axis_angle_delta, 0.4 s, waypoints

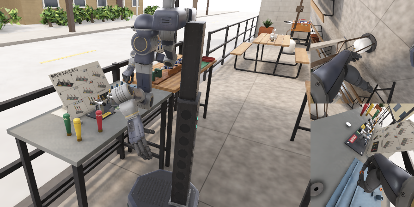R 408 -357 69, 0 -3 -100, 21 98 -3, 3, tips 18 33 106, 18 59 108, 7 44 64, -10 42 58, -21 41 52. L -29 462 139, -59 -43 -69, 5 -87 49, 96, tips 15 12 123, 21 -106 124, 4 -106 125, -13 -107 122, -28 -104 102. Base. Camera -269 1202 682, 26 -87 -42, -96 -30 3

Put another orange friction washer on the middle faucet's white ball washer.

right position: 0.5 13.5 6.0; rotation: 0.96 0.28 -0.07 0.3; gripper: 0.0; thumb: 0.0 0.2 -0.1; index: 0.1 -0.4 -0.1; middle: 0.0 0.0 0.0; ring: -0.1 0.0 0.1; little: 0.0 0.0 0.1
left position: 0.0 0.0 0.0
base: 0.0 0.0 0.0
